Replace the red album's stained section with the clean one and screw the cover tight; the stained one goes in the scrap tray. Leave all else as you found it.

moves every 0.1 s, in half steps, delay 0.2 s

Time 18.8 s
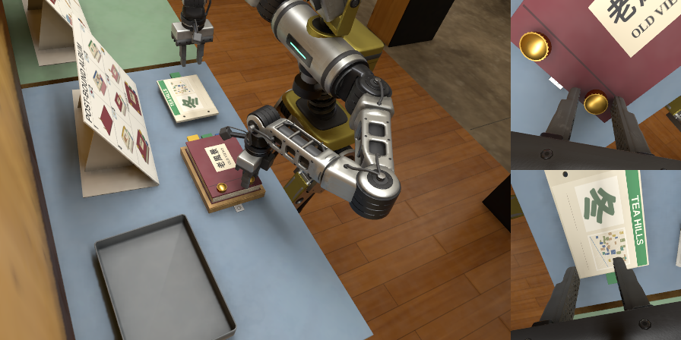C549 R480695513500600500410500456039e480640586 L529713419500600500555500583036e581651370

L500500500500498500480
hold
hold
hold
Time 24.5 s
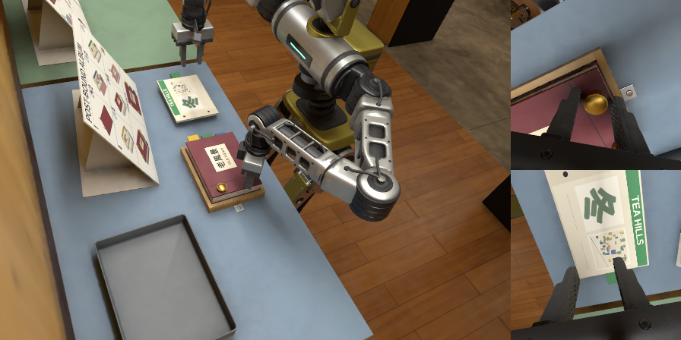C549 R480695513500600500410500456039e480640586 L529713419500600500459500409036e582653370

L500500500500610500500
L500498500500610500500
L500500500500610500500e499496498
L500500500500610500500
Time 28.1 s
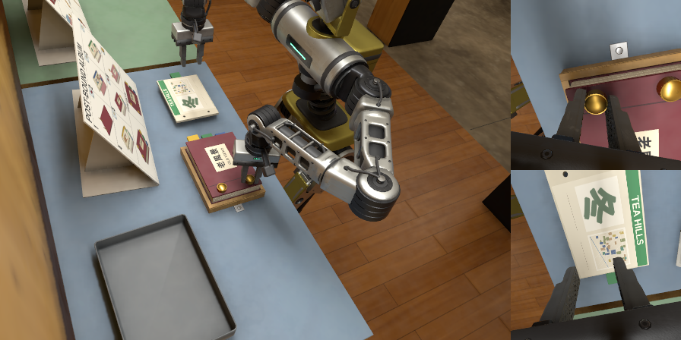C549 R480695513500600500410500456039e480640585 L529713419500600500406500465024e582653370

L500500500500390500500
L500500500500390500500e499500498
L500500500500390500500
L500500500500390500500
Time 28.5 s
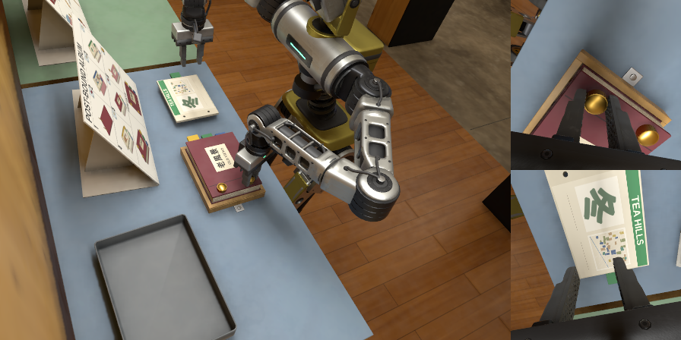C549 R480695513500600500410500456039e480641586 L529713419500600500453500412024e582653370

L500500500500390500500
L500500500500390500500e499494498
L500500500500390500500
L500500500500390500500
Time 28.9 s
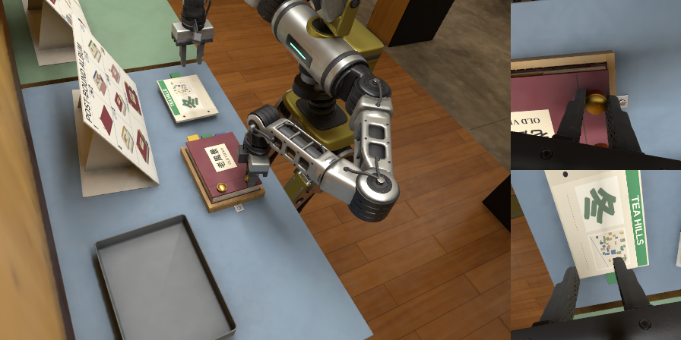C549 R480695513500600500410500456039e480641586 L529713419500600500543500410024e582653370

L500500500500388500500
L500500500500388500500
L500500500500390500500
L500500500500390500500e498498501
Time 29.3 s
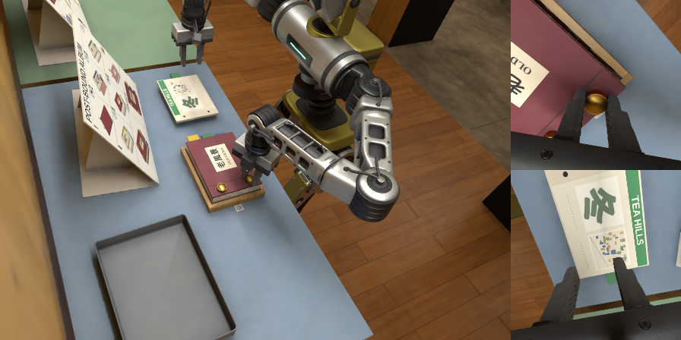C549 R480695513500600500410500456039e480641585 L529713419500600500596500471024e582654370

L500500500500390500500
L500500500500398500500
L500500500500436500500
L500500500500476500500
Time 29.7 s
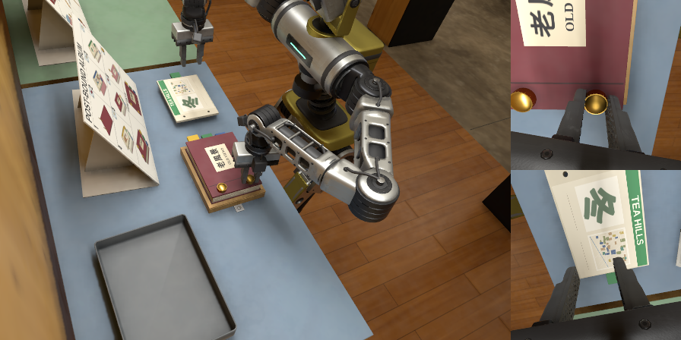C549 R480695513500600500410500456039e480641585 L529713419500600500589500545024e582654370

hold
hold
L500500500500500500512
hold
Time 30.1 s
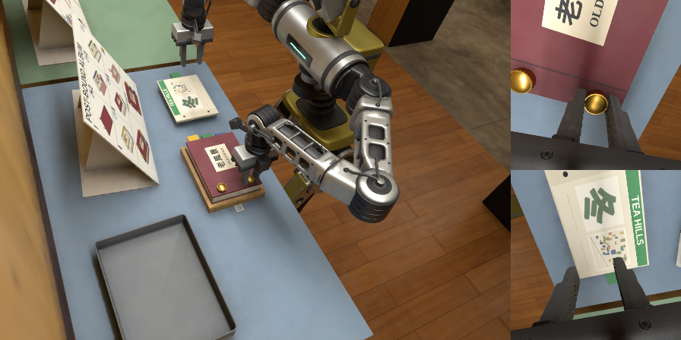C549 R480695513500600500410500456039e480641585 L529713419500600500587500549024e582654370

hold
hold
L500500500500508500500
L500500500500546500500
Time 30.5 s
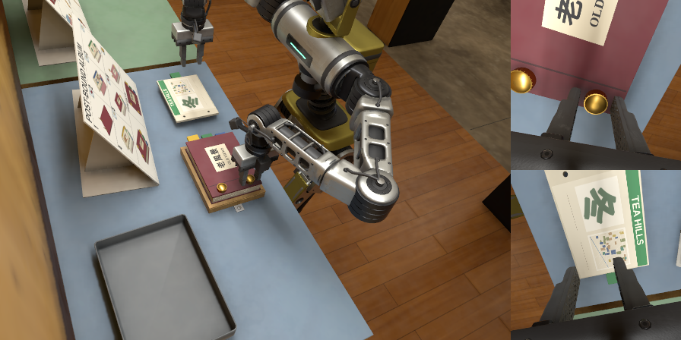C549 R480695513500600500410500456039e480641585 L529713419500600500587500549036e582654370

L500500500500588500500e499490498
L500500500500606500500
L500500500500608500500
L500500500500608500500
